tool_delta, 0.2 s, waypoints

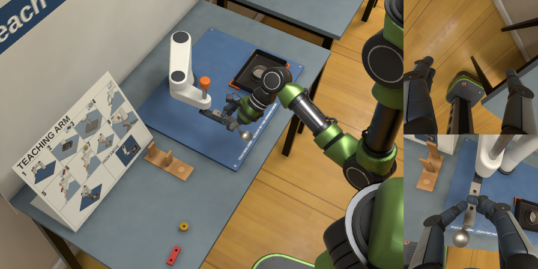R 90 1133 856, -50 78 36, 24 -28 93, 6, tips 0 -14 145, 12 2 144, -12 16 147. L -250 1224 197, -12 99 8, -19 -10 98, 126, tips 0 75 145, 12 -74 147, -12 -74 147. Base. Camera 2092, 1 82 57, 100 -1 0

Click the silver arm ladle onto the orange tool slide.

R505511517499498501494t500508497i500500500m500488495 L500500500500500500500 B500500500
